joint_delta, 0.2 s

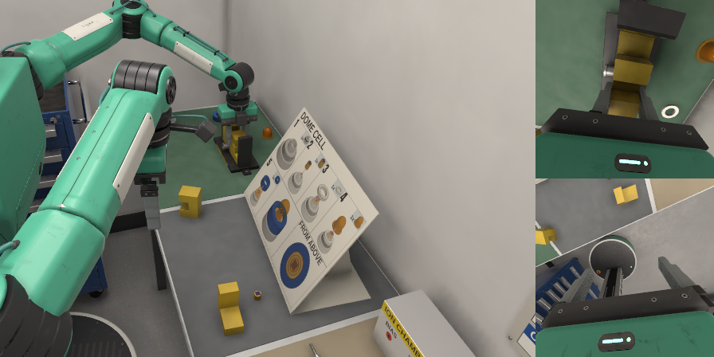R joints 119 53 -86 122 -61 103 -107, 420 -219 316, 0 0 -100, 0 -100 0, 110. L joints 104 53 -116 92 98 -74 139, 625 357 56, 0 -1 -100, 98 22 0, 40. Torso joints 632. Camera 483 -848 834, 16 78 -60, 99 -15 7

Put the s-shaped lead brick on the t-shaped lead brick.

R499501499501499499500500 L498501503500499499500460 T501
